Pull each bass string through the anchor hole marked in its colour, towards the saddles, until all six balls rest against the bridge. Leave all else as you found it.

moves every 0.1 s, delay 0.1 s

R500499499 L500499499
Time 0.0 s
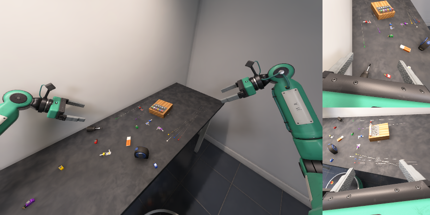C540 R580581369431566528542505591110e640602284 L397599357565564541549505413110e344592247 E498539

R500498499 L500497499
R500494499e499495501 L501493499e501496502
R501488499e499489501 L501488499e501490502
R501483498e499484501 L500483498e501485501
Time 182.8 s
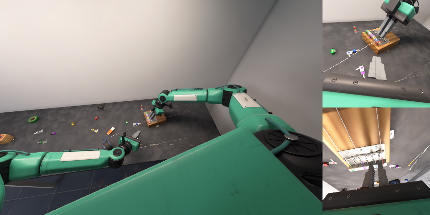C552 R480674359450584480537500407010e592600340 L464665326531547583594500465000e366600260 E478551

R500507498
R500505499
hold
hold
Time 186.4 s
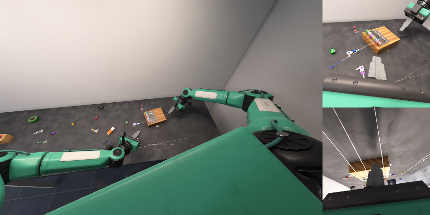C552 R520679375440576476537500407000e614597329 L464664326531547583594500465000e366599260 E478551

R537508513499500503500
R538508513499500503500
R537508512499500502500e501502498
R535508512499500502500
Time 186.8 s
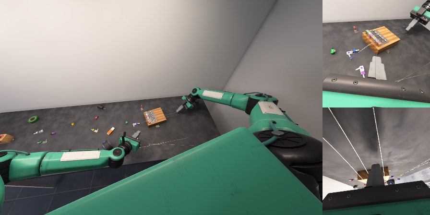C552 R536683381437573475537500407000e616599326 L464664326531547583594500465000e366600260 E478551

R535507513499500503500
R532507511
R527506509500500501500
R523504508
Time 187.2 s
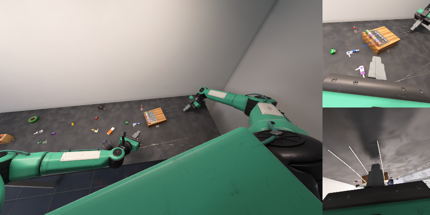C552 R551687387434570474537500407000e615601325 L464665326531547583594500465000e366600260 E478551

R520503507
R516502505
R511501503
R506500501
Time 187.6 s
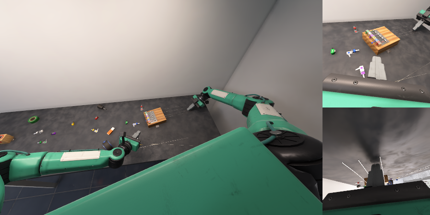C552 R558689390434570474537500407000e614602326 L464665326531547583594500465000e366600260 E478551

hold
hold
hold
hold
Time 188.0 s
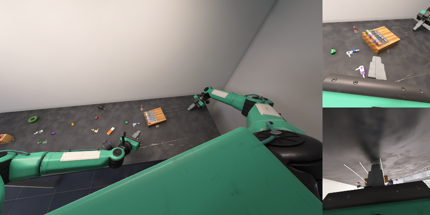C552 R559689390434571474537500407000e613602326 L464665326531547583594500465000e366600260 E478551

hold
hold
hold
hold
